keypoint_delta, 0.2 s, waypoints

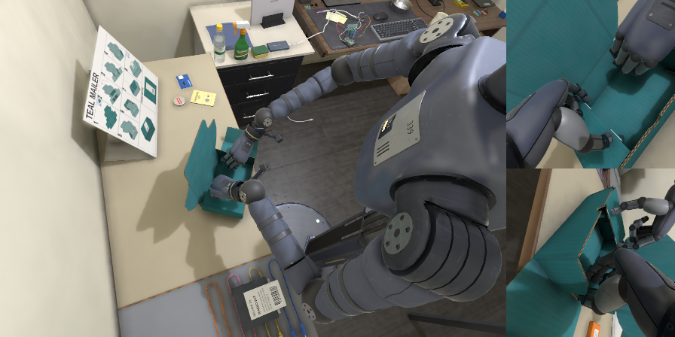R 19 890 460, -52 85 10, -20 -1 -98, 24, tips 15 27 124, 21 66 125, 4 66 125, -13 65 122, -27 68 109. L 4 849 310, 2 100 -1, 83 -2 -56, 45, tips 26 -7 123, 15 -91 125, 6 -44 74, -10 -40 66, -21 -39 59. Base. Camera 1747, 11 90 43, 99 -12 0

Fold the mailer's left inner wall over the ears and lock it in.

R505485500504503502502502493t499499500i500502500m499502500r500502500l500502500 L503515495482502512501497498t504488501i500499501m500500500r500499499l501500499 B500500500
